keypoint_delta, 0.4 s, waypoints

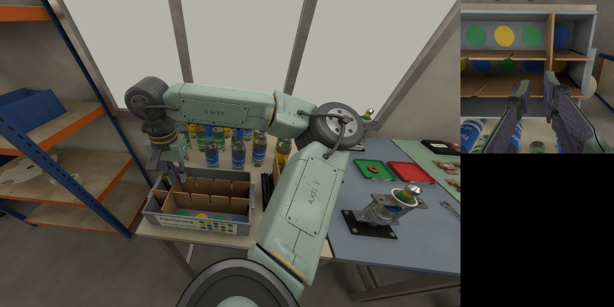R -161 370 303, -1 100 1, -99 -1 11, 18. Base. Head 6 42. Camera 507, 0 67 74, 100 0 0

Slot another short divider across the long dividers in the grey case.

R655495517500500499500500499 B500500500 E500500
